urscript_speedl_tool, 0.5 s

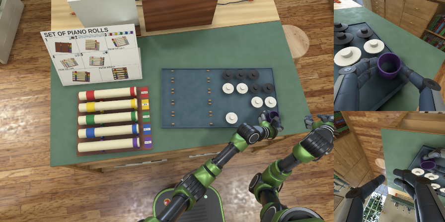R 637 1016 286, 22 79 57, -91 38 -18, 17, tips 0 -18 145, 12 17 147, -12 16 147. L 514 1158 325, 50 56 66, 80 0 -60, 42, tips 0 30 145, 12 -31 147, -12 -29 146. Base. Camera 1194, 0 95 30, 100 0 0

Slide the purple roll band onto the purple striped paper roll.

speedl(in_tool([0.000, 0.000, 0.000, 0.00, 0.00, 0.00]), a=5) # right
rq_move(220) # right
set_thumb([0.000, 0.000, 0.000]) # right
set_index([0.000, 0.000, 0.000]) # right
set_middle([0.000, 0.000, 0.000]) # right
speedl(in_tool([0.106, -0.087, -0.113, -0.03, -0.24, -0.19]), a=5) # left
rq_move(198) # left
set_thumb([0.000, 0.000, 0.000]) # left
set_index([0.000, 0.000, 0.000]) # left
set_middle([0.000, 0.000, 0.000]) # left
set_base([0.000, 0.000, 0.000])
